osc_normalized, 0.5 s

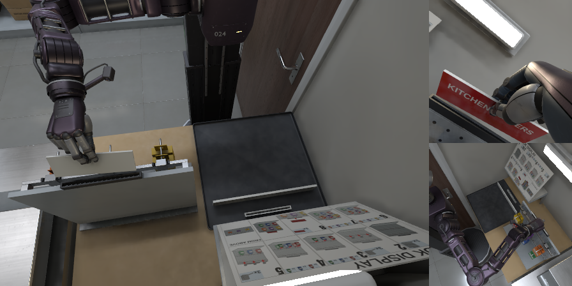R 525 -390 1314, 52 7 -85, 86 -6 51, 0, tips 12 35 104, 20 45 105, 5 46 105, -9 36 47, -18 35 43. Base. Camera 770 -207 1768, -44 13 -89, 20 98 4

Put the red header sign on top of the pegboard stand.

[0.022, -0.001, -0.061, 0.002, -0.003, -0.007, 1.00, 0.000, 0.000, 0.000, 0.000, 0.000, 0.000, 0.000, 0.000, 0.000, 0.000, 0.000, 0.000, 0.000, 0.000, 0.000, 0.000, 0.000, 0.000]
